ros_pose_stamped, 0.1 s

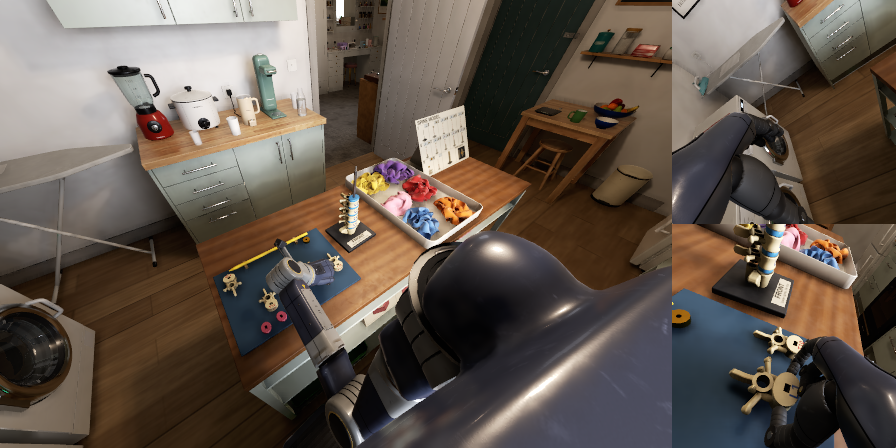R 453 -272 878, 29 -4 -96, -16 -99 0, 23, tips 16 21 106, 17 73 108, 6 43 66, -9 40 59, -21 40 54. L 494 348 1273, 0 0 -100, -100 0 0, 96, tips 15 12 123, 21 -106 124, 4 -106 125, -13 -107 122, -28 -104 102. Base. Head -40 45. Camera 94 -52 1536, 54 -46 -70, -64 -76 0
right_pose: {position: {x: 0.4525, y: -0.2718, z: 0.8778}, orientation: {x: 0.986, y: -0.079, z: 0.146, w: 0.011}}
right_gripper: {position: 0.0225}
right_thumb: {thumb_x: 0.0163, thumb_y: 0.0209, thumb_z: 0.1064}
right_index: {index_x: 0.0168, index_y: 0.0735, index_z: 0.1076}
right_middle: {middle_x: 0.0064, middle_y: 0.0434, middle_z: 0.0655}
right_ring: {ring_x: -0.0094, ring_y: 0.0397, ring_z: 0.0592}
right_little: {little_x: -0.0211, little_y: 0.0403, little_z: 0.0537}
left_pose: {position: {x: 0.4945, y: 0.3483, z: 1.2733}, orientation: {x: 0.707, y: -0.707, z: 0.000, w: 0.002}}
left_gripper: {position: 0.0960}
left_thumb: {thumb_x: 0.0151, thumb_y: 0.0120, thumb_z: 0.1231}
left_index: {index_x: 0.0211, index_y: -0.1057, index_z: 0.1242}
left_middle: {middle_x: 0.0040, middle_y: -0.1062, middle_z: 0.1253}
left_ring: {ring_x: -0.0125, ring_y: -0.1069, ring_z: 0.1215}
left_little: {little_x: -0.0281, little_y: -0.1044, little_z: 0.1022}
base: {forward: 0.0000, left: 0.0000, turn_left: 0.000}
head: {pan: -0.700, tilt: 0.779}

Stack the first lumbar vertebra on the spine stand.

right_pose: {position: {x: 0.4526, y: -0.2793, z: 0.9118}, orientation: {x: 0.986, y: -0.077, z: 0.146, w: 0.011}}
right_gripper: {position: 0.0074}
right_thumb: {thumb_x: 0.0171, thumb_y: 0.0242, thumb_z: 0.1060}
right_index: {index_x: 0.0176, index_y: 0.0693, index_z: 0.1067}
right_middle: {middle_x: 0.0065, middle_y: 0.0444, middle_z: 0.0641}
right_ring: {ring_x: -0.0094, ring_y: 0.0408, ring_z: 0.0582}
right_little: {little_x: -0.0209, little_y: 0.0409, little_z: 0.0523}
left_pose: {position: {x: 0.4943, y: 0.3484, z: 1.2734}, orientation: {x: 0.707, y: -0.707, z: 0.000, w: 0.001}}
base: {forward: 0.0000, left: 0.0001, turn_left: 0.000}
head: {pan: -0.699, tilt: 0.779}
